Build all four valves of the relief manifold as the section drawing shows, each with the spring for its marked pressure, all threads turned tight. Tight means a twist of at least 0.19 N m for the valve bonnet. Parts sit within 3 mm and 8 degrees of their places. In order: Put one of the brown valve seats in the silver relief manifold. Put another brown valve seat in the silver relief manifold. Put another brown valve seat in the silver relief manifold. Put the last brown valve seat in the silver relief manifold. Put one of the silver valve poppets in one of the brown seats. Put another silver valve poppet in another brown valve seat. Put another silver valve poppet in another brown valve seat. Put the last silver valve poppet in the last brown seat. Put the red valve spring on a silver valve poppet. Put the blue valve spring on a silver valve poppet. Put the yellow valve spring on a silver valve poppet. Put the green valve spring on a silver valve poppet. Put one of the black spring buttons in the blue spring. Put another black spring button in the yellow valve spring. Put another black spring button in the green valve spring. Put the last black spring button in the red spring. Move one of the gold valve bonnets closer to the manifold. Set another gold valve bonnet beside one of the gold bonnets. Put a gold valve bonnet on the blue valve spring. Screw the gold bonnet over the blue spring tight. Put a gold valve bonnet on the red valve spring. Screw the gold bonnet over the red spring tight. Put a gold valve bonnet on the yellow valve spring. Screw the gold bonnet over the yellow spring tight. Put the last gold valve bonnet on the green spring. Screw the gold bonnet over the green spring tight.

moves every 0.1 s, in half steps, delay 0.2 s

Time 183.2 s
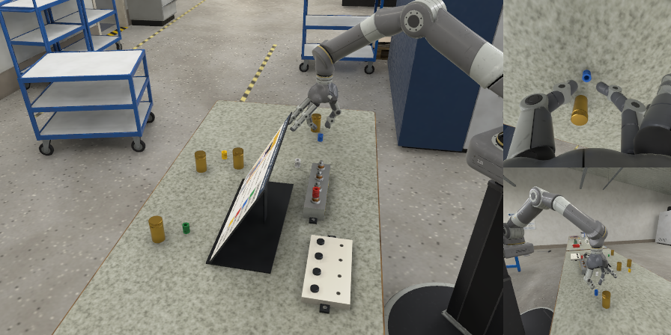C533 R563697639500600499403500476033t500471675i530625657m500527678r470624657e619580574

R501518498
R501528498
R503532499
R503530499
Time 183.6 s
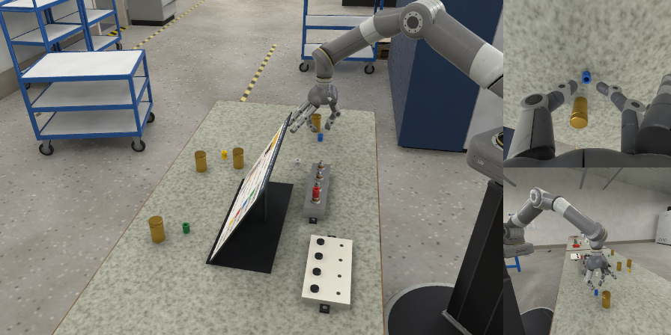C533 R563699639500600499403500476033t500471675i530625657m500527678r470624657e619581575

R500526500
R498520499
R500514500
R500510500
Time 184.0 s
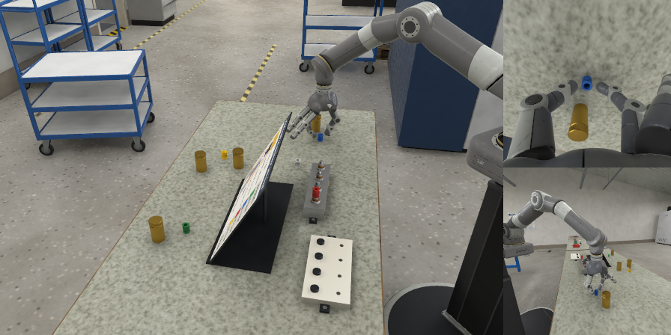C533 R563705639500600499403500476033t500471675i530625657m500527678r470624657e618584576

R501506498
hold
hold
hold
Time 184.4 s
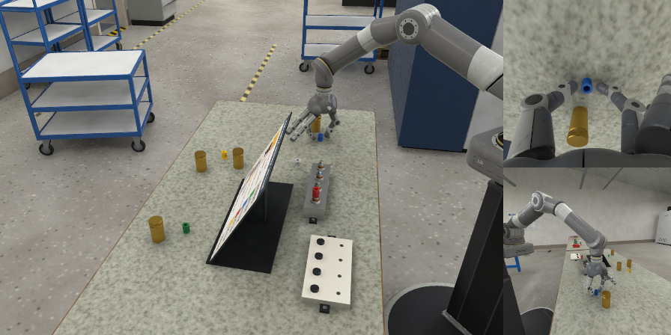C533 R563708639500600499403500476033t500471675i530625657m500527678r470624657e617586576

Rt500504500m500495500
hold
Rm500495500
Rt500504501m500495500
Rt500504501m500495500
Rt500504500m500495500
